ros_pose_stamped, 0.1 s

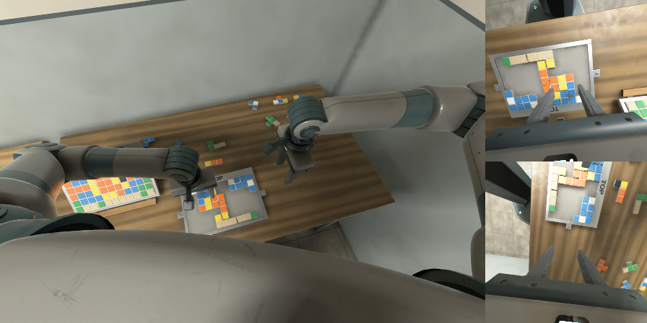R 415 -80 181, 0 0 -100, 91 40 0, 60. L 322 185 80, 1 -1 -100, -41 91 -1, 60. Base. Head 9 62. Camera 119 10 771, 47 7 -88, 15 -99 0
right_pose: {position: {x: 0.4153, y: -0.0801, z: 0.1807}, orientation: {x: -0.546, y: -0.838, z: 0.002, w: 0.000}}
right_gripper: {position: 0.0603}
left_pose: {position: {x: 0.3222, y: 0.1847, z: 0.0796}, orientation: {x: -0.209, y: 0.978, z: -0.005, w: 0.002}}
left_gripper: {position: 0.0603}
base: {forward: 0.0000, left: 0.0000, turn_left: 0.000}
head: {pan: 0.149, tilt: 1.076}

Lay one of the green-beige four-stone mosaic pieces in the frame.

right_gripper: {position: 0.0608}
left_pose: {position: {x: 0.3223, y: 0.1849, z: 0.1018}, orientation: {x: -0.209, y: 0.978, z: -0.004, w: 0.001}}
base: {forward: -0.0003, left: 0.0001, turn_left: 0.000}
